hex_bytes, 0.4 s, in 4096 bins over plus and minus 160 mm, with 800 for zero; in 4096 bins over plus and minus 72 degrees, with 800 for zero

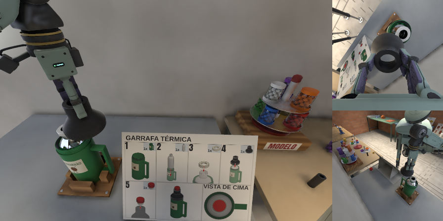R -236 202 302, -2 100 4, -65 -5 76, 58. Base. Camera 573, 0 59 81, 100 0 0

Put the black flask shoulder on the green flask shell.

9CAA4A86F833810758971800800800
